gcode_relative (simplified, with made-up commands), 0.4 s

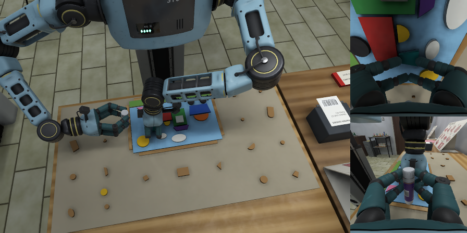R 293 -166 112, -16 97 -17, 99 16 0, 16, tips 18 -16 131, 19 17 130, -19 17 131, -19 -16 130. L 293 -86 9, -2 -14 -99, 100 -1 -1, 22, tips 19 19 108, 19 -19 109, -19 -7 108, -19 6 109. Base. Camera 723 -53 805, -50 7 -86, 17 99 -2

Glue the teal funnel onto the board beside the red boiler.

T1 G91 G1 X0.0 Y0.0 Z0.0 A0.0 B0.0 C0.0 S1.4
T2 G91 G1 X-0.4 Y0.1 Z-5.4 A0.0 B0.0 C0.0 S7.3
